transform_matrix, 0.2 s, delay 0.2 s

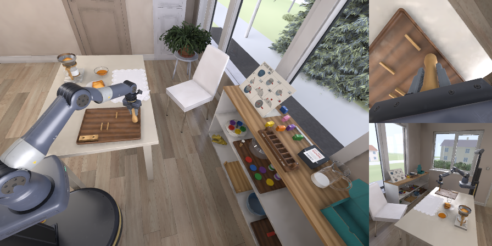R 617 340 97, 1 1 -100, 71 -70 0, 28. Base. Camera 432 -493 942, 41 53 -74, 86 -51 11
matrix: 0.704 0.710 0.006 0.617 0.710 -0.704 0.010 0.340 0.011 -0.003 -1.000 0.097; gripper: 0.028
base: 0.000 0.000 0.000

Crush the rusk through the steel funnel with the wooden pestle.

matrix: 0.704 0.710 0.007 0.617 0.710 -0.705 0.011 0.339 0.013 -0.003 -1.000 0.154; gripper: 0.016
